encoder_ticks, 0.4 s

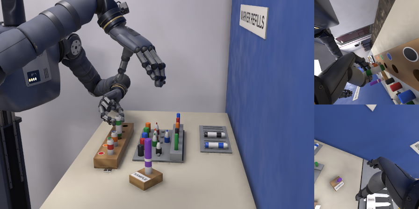R joints 97 34 -67 98 -114 98 -123, 580 -131 324, 0 0 -100, 100 0 0, 96, tips 15 -12 123, 21 106 124, 4 106 125, -13 107 122, -28 104 102. L joints -9 45 -10 137 90 -51 -121, 374 93 105, 75 -54 -38, 58 81 1, 17, tips 15 -29 125, 24 -60 126, 6 -61 125, -10 -42 59, -21 -41 53. Torso joints 701. Base. Camera 945 -867 517, -38 87 -31, 92 39 -1
3150,2438,1285,3165,753,3160,652,96,15,-12,123,21,106,124,4,106,125,-13,107,122,-28,104,102,1949,2562,1938,3607,3072,1468,668,17,15,-29,125,24,-60,126,6,-61,125,-10,-42,59,-21,-41,53,701,0,0,2048

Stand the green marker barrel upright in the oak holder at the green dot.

3149,2438,1285,3165,753,3160,652,96,15,-12,123,21,106,124,4,106,125,-13,107,122,-28,104,102,1940,2559,1940,3604,3078,1473,653,1,16,-36,123,23,-56,125,6,-59,125,-10,-42,59,-21,-41,53,701,0,0,2048
